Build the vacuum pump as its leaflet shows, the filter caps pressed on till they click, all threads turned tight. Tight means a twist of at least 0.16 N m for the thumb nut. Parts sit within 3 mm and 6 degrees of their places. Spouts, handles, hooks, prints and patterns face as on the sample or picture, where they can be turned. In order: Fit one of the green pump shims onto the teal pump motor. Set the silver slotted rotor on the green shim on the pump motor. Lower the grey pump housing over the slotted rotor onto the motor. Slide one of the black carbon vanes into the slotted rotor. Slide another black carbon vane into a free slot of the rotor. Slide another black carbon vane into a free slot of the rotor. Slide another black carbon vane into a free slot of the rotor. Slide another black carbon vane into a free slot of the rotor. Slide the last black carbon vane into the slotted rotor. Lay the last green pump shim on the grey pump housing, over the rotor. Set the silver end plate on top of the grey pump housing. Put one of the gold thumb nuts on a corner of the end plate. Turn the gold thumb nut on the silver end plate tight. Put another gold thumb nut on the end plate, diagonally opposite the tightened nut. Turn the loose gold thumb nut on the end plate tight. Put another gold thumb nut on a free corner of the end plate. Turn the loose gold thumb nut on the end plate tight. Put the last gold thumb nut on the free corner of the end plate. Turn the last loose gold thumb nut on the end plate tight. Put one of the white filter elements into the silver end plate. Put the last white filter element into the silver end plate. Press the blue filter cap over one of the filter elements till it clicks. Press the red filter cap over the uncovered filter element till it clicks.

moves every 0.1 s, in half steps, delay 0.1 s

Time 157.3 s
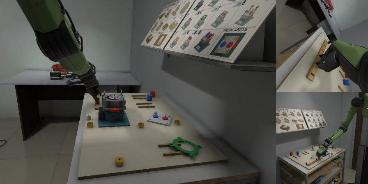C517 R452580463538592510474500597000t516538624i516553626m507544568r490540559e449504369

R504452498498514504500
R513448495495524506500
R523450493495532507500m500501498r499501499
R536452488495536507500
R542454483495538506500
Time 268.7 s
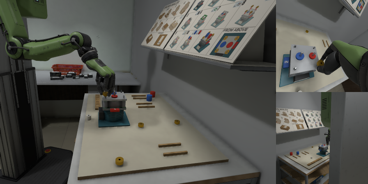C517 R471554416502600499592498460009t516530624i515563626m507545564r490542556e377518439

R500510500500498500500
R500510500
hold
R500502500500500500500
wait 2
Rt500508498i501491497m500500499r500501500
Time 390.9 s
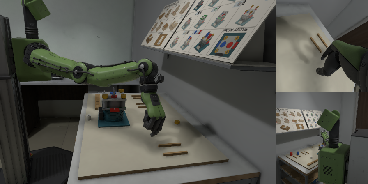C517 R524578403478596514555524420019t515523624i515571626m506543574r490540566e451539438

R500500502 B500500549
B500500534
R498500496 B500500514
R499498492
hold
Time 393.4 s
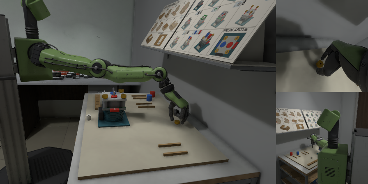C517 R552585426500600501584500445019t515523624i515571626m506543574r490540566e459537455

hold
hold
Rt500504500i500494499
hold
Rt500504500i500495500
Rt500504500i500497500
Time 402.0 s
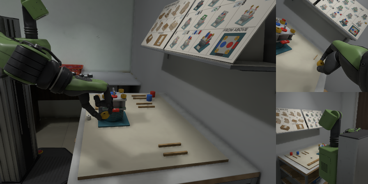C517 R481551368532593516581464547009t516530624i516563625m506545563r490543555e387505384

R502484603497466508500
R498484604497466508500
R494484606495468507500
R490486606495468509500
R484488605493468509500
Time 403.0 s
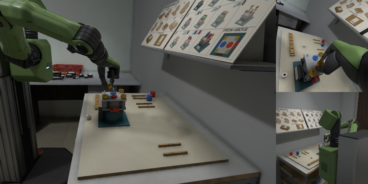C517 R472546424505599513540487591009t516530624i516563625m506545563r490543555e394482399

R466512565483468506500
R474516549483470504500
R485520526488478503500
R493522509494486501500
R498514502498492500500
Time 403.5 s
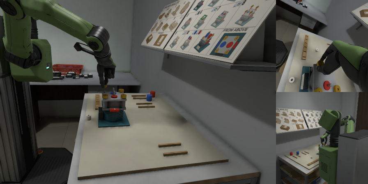C517 R467551435499600500518500598009t516530624i516563625m506545563r490543555e400476408

hold
Rt501514496
hold
hold
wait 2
R502500500
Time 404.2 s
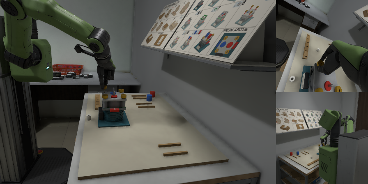C517 R467551435500600500517500599009t516530624i516563625m506545563r490543555e400476408

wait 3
R500498500500500500500
R500500500
hold
R500504500500500498500
R502506500
R500508500
R500510500
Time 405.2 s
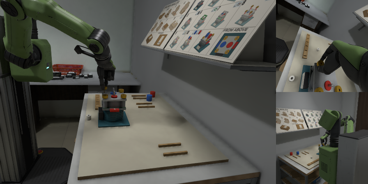C517 R467553434501600500517500599009t516530624i516563625m506545563r490543555e400477408

R500512500
R500510502
R500508502
hold
R500502500
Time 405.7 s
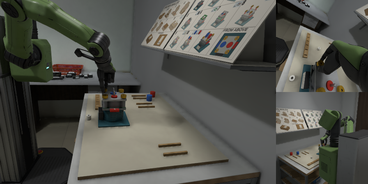C517 R467555435501600500517500599009t516530624i516563625m506545563r490543555e401477407

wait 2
Rt500508498i501492498
Rt500501500i500499500
Rt500499500i500501500
Rt500498500i500502500
Rt500497500i500503500
Rt500497500i500503500
Rt500497500i500503500m500500502r500499502
Rm500499506r500499505
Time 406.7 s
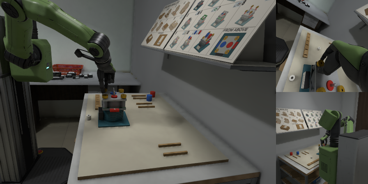C517 R467555435501600500517500599015t516526624i516567625m506545563r490543556e401477407

Rm500498507r500499505
Rm500499507r500499505
Rm500500505r500499505
Ri499500500m500500502r500499504
R493500495502496502500m500501502r500499503
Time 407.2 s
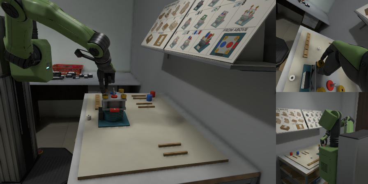C517 R467555435501600500517500599016t515525624i515569625m506543573r490541564e401477407

R478500483509486509500
R478500477509486509500
R503498490500500500500i500499500
R526498503493512493500
R537498496489514493500i500496499
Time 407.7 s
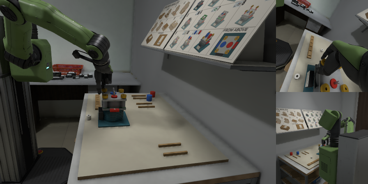C517 R465555432498600503512497599019t515524624i515573626m506544574r490540566e401479406

R536498498491514493500i500494499
R527502525489518491500
R507502545491514493500i500498500
R482498530500498500500i500501500
R467496510509488505500
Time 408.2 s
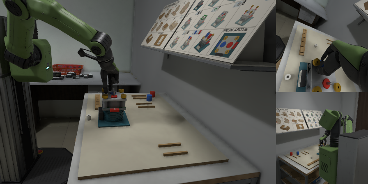C517 R471555437503600494524505597018t514523625i515568625m506544574r490540566e402475410

R461500508511486507500
R464500502511486509500t505506500
R477500473511484509500t505508499
R495502453509488507500
R516502470500500500500t500501500
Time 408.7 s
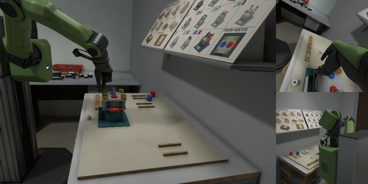C517 R463555433496600505510496599016t516526624i515569625m506544574r490540566e401480405

R529500495491512495500t499498500
R538496498489516491500
R538500498489516491500i499495499
R530504523489518491500i500494499
R507502543491512493500i500498500
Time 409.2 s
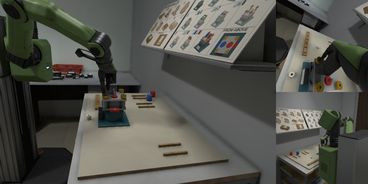C517 R471556433503600496523503597017t515524624i515569625m506544574r490540566e402477409

R480496532500498500500
R467496510509488505500
R461500506511486507500t503503500
R464500502509486509500t506506500
R475500475511484511500t507508500
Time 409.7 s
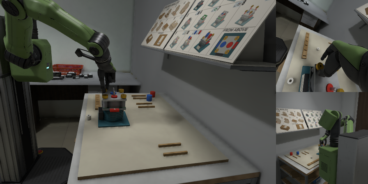C517 R464555437499600501515499599021t513521624i515569625m506544574r490540566e400476407

R495502455509488509500t505506500
R518502470500500500500t501501500
R529500493493512493500t499499500
R539496496489516491500t498498500
R536500500489514493500
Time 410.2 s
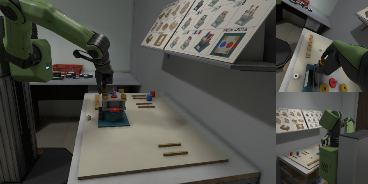C517 R466555432499600501515499599018t516525624i515573626m506544574r490540566e402479407

R529504525489518491500i500494499
R509502545491514493500i500498499
R482496530500498500500
R467496510509486505500i500501500
R459500507511486507500
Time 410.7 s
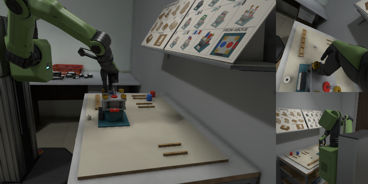C517 R469555437503600496522504598021t511521625i515568625m506544574r490540566e401476409

R464500502511486509500t506505500
R477500473511484509500t506508499
R495502453509488507500t503505499
R516502470500500500500t500501500
R529500495491512495500t499499500
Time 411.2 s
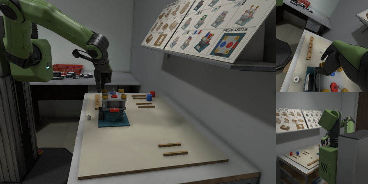C517 R464556432496600504511496599017t516526624i516571625m506544574r490540566e401480405

R536496498489516491500
R538500498489516491500t499499500i499495499
R530504523489518491500i499494499
R507502545491512493500i500498500
R480496532500498500500
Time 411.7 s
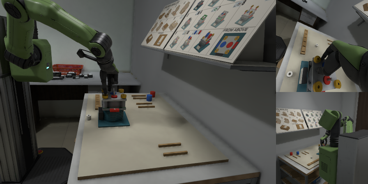C517 R471556435503600495524504597017t515524624i515569625m506544574r490540566e402475410

R467496510509486505500i500501500
R459500505511486507500
R464500502511486509500t506506500
R477500473511484511500t506507500
R495502453507488509500
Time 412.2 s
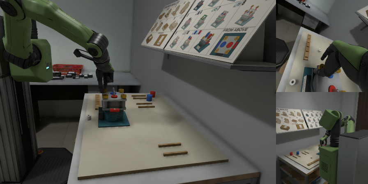C517 R463555437498600502513498599018t515523625i515569625m506544574r490540566e400478406

R517502472500502500500t500501500
R529500495493512493500t499499500
R537496496489514491500
R531500495493510493500t499499500i500495500
R505502511498504498500i500494500
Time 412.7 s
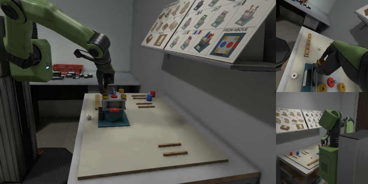C517 R469555432500600499517501599019t516525624i515573625m506544574r490540566e402479407

R483500524502498502500
R484496520i500499500
hold
Ri500501500
hold
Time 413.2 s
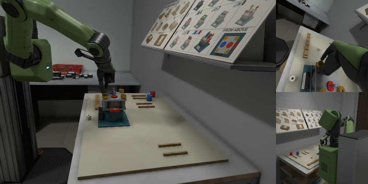C517 R467555435500600500517500599017t515524625i515569626m506544574r490540566e401477407

hold
hold
R500500502
hold
R500500502
hold
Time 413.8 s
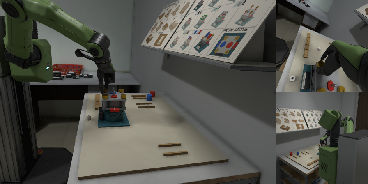C517 R467556435500600500517500599017t515524625i515569626m506544574r490540566e401477407

hold
R486500484507490505500
R475500473513482510500
R494500483504494502500
R520498500494510495500
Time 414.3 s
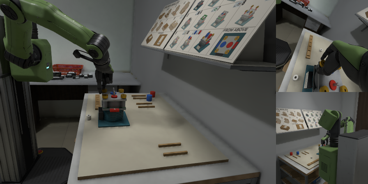C517 R464556432497600504511496599018t515524625i515572626m506544574r490540566e401479405

R534498500491514493500i500497499
R539498492491514493500i499495499
R532502516489516491500
R517502544489518491500i500495499
R490498537496504498500i500499500
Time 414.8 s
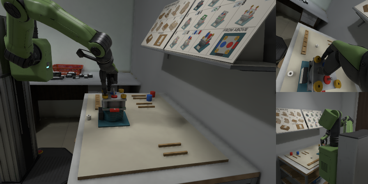C517 R471556434503600496523504597017t515524625i515569625m506544574r490540566e402475410

R468496514507488505500i500501500
R461500506511484507500
R461498506511486507500t506505499
R472498483511486509500t506507499
R487502456511486509500t505507499
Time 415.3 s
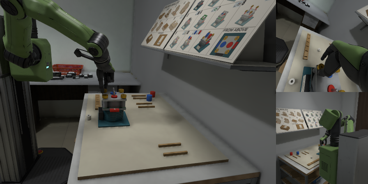C517 R463555437498600503513498599018t515524624i515569625m506544574r490540566e400477406

R510504463502496502500t500501500
R527502489493510495500
R534496500489514493500
R537498494491514493500i499495500
R531502510491516493500
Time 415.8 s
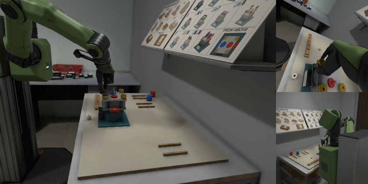C517 R468555432500600500517500599018t516525624i515573626m506544574r490540566e402478407

R512502534493512493500i500496500
R478498536500498500500i500499500
R453496523511484507500
R456500513511484509500i500501500
R471500511507492507500
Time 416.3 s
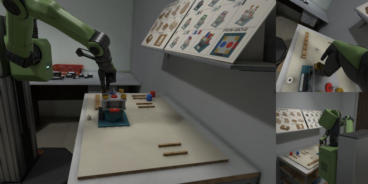C517 R465555437500600501516499599021t512520624i515569626m506544574r490540566e400476407

R487500488506492505500t503505500
R502502462506492505500t501502500
R526502463498504498500
R546500481489516491500t499499500
R541496491489516491500
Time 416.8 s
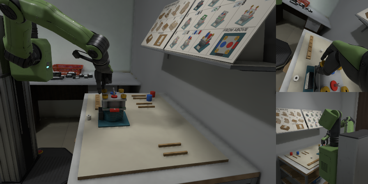C517 R467555432500600501516499599019t516525624i515574626m506544574r490540566e402478406

R529498491493510495500i500495499
R515502512494508495500
R500502538494508495500
R471498539502496502500
R451496523511484507500
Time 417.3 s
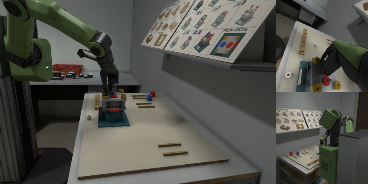C517 R470556436503600496523504597017t515524624i515569625m506544574r490540566e402475409

R456500511511484509500t503502500
R469500511507492507500t509505500
R485500490506492505500t509507500
R502500462506492505500t503503500
R527502461498504500500t499500500
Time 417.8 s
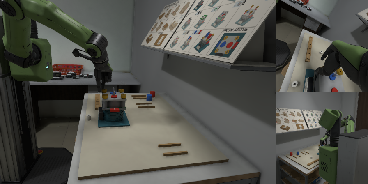C517 R463555435497600504511496599016t517525624i515569625m506544574r490540566e401478405

R544502481489516491500
R541496491489516491500
R531498489493510495500
R517504512494508495500i500497500
R499504540494508495500i500499500
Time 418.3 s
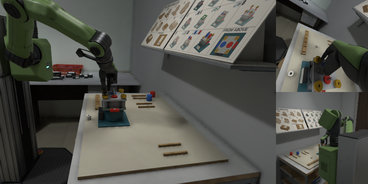C517 R471556432502600497522503598017t515524624i515569625m506544574r490540566e403477408

R471498539502496502500
R453496523511484507500
R456500513511484507500
R466500512507492507500t510504500
R479500492507492507500t514506500
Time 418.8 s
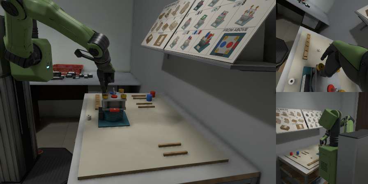C517 R465556437500600501515499599022t503519624i515569625m506544574r490540566e400476407

R492502465507490507500t518508500
R524500464498504498500t508505500
R546500481489518493500t499500500
R544498489489516493500t496499501
R532498486
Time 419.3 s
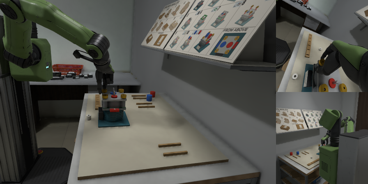C517 R468555432500600500518500598018t518525624i516573626m506544574r490540566e402478407

R500504504500500500500t498499500
R475500527504496502500
R477494528502496500500
R490498513
hold
